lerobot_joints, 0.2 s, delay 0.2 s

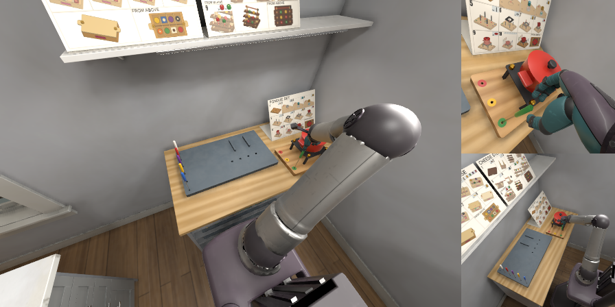R joints 79 36 28 99 -61 15 52, 380 -481 228, 4 -5 -100, 53 -84 6, 32, tips 15 23 124, 23 70 126, 6 70 126, -10 41 66, -21 39 59. Torso joints 810. Base. Camera 12 121 833, 60 -26 -76, -39 -92 0
{"j1.pos": 78.8, "j2.pos": 35.6, "j3.pos": 27.6, "j4.pos": 98.8, "j5.pos": -61.2, "j6.pos": 14.7, "j7.pos": 51.8, "grip.pos": 33, "thumb_x.pos": 15.1, "thumb_y.pos": 23.3, "thumb_z.pos": 124.4, "index_x.pos": 23.5, "index_y.pos": 70.1, "index_z.pos": 125.6, "middle_x.pos": 5.9, "middle_y.pos": 70.4, "middle_z.pos": 125.5, "ring_x.pos": -9.6, "ring_y.pos": 40.6, "ring_z.pos": 65.6, "little_x.pos": -21.4, "little_y.pos": 38.8, "little_z.pos": 59.4, "t1.pos": 810.3, "forward.pos": 0.0, "left.pos": 0.0, "turn_left.pos": 0.0}

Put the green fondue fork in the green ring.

{"j1.pos": 69.9, "j2.pos": 37.6, "j3.pos": 15.9, "j4.pos": 99.5, "j5.pos": -67.5, "j6.pos": 8.6, "j7.pos": 61.2, "grip.pos": 16, "thumb_x.pos": 15.2, "thumb_y.pos": 31.2, "thumb_z.pos": 124.3, "index_x.pos": 24.0, "index_y.pos": 59.4, "index_z.pos": 125.6, "middle_x.pos": 5.9, "middle_y.pos": 61.5, "middle_z.pos": 125.5, "ring_x.pos": -9.7, "ring_y.pos": 40.7, "ring_z.pos": 65.7, "little_x.pos": -21.1, "little_y.pos": 39.0, "little_z.pos": 59.2, "t1.pos": 810.3, "forward.pos": 0.0, "left.pos": 0.0, "turn_left.pos": 0.0}
